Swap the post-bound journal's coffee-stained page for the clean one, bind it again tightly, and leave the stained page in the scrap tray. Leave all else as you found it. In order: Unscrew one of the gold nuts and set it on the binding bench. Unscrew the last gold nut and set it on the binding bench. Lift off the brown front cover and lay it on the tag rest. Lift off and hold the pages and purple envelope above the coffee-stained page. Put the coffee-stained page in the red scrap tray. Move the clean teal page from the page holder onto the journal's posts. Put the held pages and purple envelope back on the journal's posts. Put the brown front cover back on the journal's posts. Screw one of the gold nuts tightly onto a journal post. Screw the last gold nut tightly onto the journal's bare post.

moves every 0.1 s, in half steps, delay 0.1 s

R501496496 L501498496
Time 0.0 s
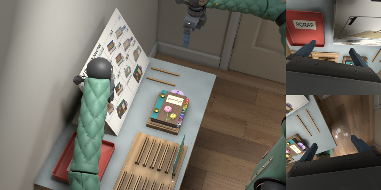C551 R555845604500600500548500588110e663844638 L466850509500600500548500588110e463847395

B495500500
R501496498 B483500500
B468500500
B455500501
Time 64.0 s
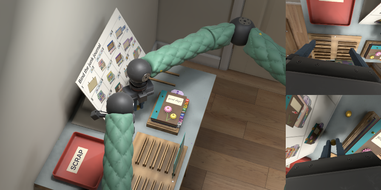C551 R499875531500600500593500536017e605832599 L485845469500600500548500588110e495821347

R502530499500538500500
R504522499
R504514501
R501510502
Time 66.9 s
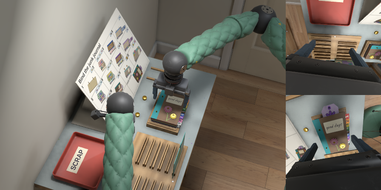C551 R530864532499600500595501468110e627826611 L485845469500600500548500588110e495820347

hold
R500496500
hold
hold
hold
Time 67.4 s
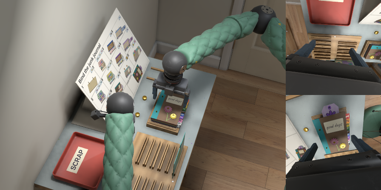C551 R530864532499600500595501468110e627826611 L485845469500600500548500588110e495820347

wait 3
R502510499
R502522499
R502530499501500498500
R502534499
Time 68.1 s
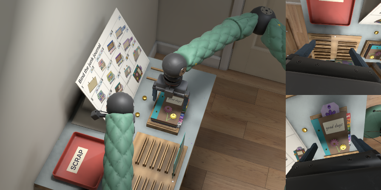C551 R530867532500600500595500468110e627828611 L485845469500600500548500588110e495820347

R502530499
R502520501
R502510501
hold
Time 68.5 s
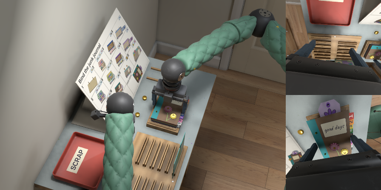C551 R530873532500600500595500468110e627831611 L485845469500600500548500588110e495820347

hold
R502496499500500500460
R502496499500500500460
R502498501499500502460
R502498501499500502460
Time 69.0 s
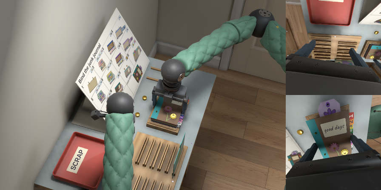C551 R530873532500600500595500468104e627831611 L485845469500600500548500588110e495820347

R502498501500500500490
R502498499500500500490
R502498499500500500490
hold
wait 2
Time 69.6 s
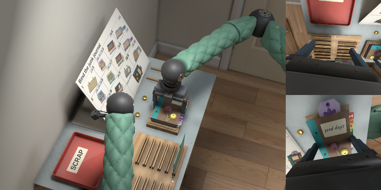C551 R530873532500600500595500468104e627831611 L485845469500600500548500588110e495820347

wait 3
R504498501
hold
hold
R502488501
R502478501
R502466501
R502462507
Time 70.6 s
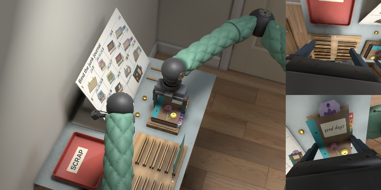C551 R530871532500600500595500468104e627830611 L485845469500600500548500588110e495820347

R500470539
R497484574
R495494596
R495498604e543506518
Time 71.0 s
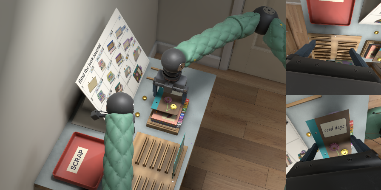C551 R529866543500600500595500468104e633829614 L485845469500600500548500588110e495820347

R494500608e538504514
R495500604e534510513
R495500606e530510510 Le495512509
R494508600e525512509
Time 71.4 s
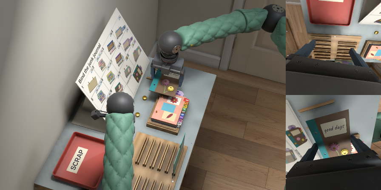C551 R528866566500600500595500468104e643829618 L485844469500600500548500588110e495820347

R496538578e515524504
R496558553
R499566527
R500550506
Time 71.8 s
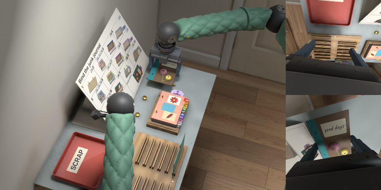C551 R527875581501600500595499468104e647833619 L485845469500600500548500588110e495822347

R503536497
R503522497
hold
R501500498500500500514
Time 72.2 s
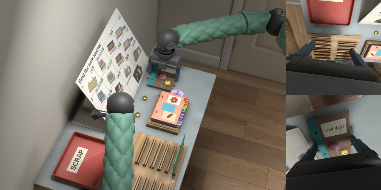C551 R527884582500600500595500468104e648837619 L485845469500600500548500588110e495822347

hold
hold
hold
hold
